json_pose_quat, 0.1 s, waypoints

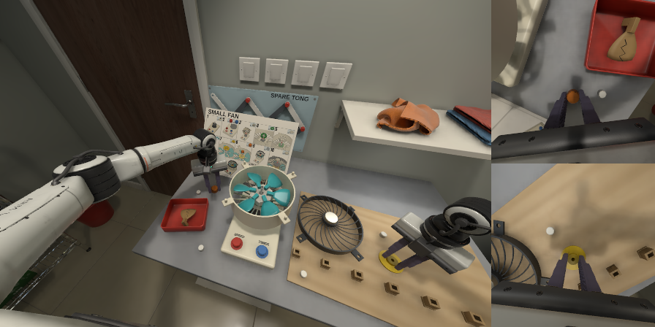R 402 -401 27, 0 0 -100, -78 -62 0, 26. L 578 233 15, 0 0 -100, -47 88 0, 29. Base. Head 10 42. Camera 152 15 583, 73 13 -67, 18 -98 0
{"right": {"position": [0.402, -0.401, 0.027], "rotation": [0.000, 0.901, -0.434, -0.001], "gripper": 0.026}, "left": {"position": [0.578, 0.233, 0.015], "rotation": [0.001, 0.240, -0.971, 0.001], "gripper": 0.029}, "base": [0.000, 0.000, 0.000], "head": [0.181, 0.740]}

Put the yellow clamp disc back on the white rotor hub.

{"right": {"position": [0.401, -0.396, 0.037], "rotation": [-0.001, 0.902, -0.432, -0.001], "gripper": 0.000}, "left": {"position": [0.578, 0.233, 0.025], "rotation": [-0.002, 0.239, -0.971, 0.000], "gripper": 0.000}, "head": [0.200, 0.728]}
